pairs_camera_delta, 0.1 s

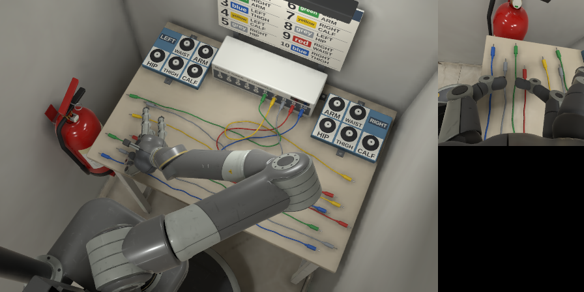R -267 11 1516, -54 -12 83, 44 -88 16, 14, tips 0 -20 158, 30 124 157, 0 17 160, -30 124 157. Base. Camera 1470, -3 -36 -93

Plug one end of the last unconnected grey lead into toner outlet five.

position x=-6 y=+3 z=-1 rotation rx=+0.3 ry=-1.6 rz=-0.4 grip=-1 thumb thumb_x=+0 thumb_y=+0 thumb_z=+0 index index_x=+0 index_y=+0 index_z=+0 middle middle_x=+0 middle_y=+0 middle_z=+0 ring ring_x=+0 ring_y=+0 ring_z=+0 | base forward=+0 left=+0 turn_left=+0.0
